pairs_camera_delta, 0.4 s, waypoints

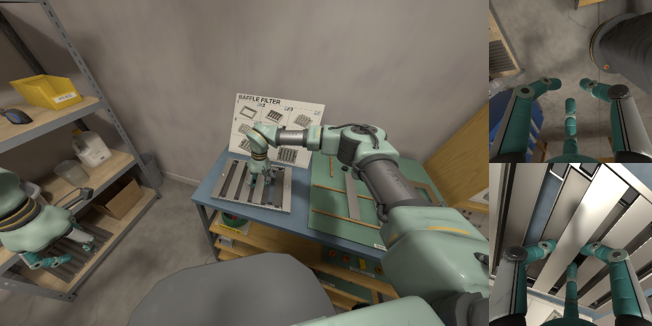R 59 83 713, 3 73 69, -97 -14 19, 38, tips 0 -33 147, 19 14 145, -20 14 145. L -411 207 402, 0 73 69, 100 -1 1, 34, tips 0 25 147, 22 -12 146, -21 -13 147. Base. Camera 1431, 0 -73 -68

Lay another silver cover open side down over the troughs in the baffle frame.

R: position x=+0 y=+2 z=+2 rotation rx=+1.1 ry=+0.1 rz=-0.1 grip=-15 thumb thumb_x=+0 thumb_y=+11 thumb_z=-3 index index_x=-4 index_y=-6 index_z=-2 middle middle_x=+4 middle_y=-5 middle_z=-2 | L: position x=+0 y=+0 z=+0 grip=-1 thumb thumb_x=+0 thumb_y=+0 thumb_z=+0 index index_x=+0 index_y=+0 index_z=+1 middle middle_x=+0 middle_y=+0 middle_z=+0 | base forward=+0 left=+0 turn_left=+0.0
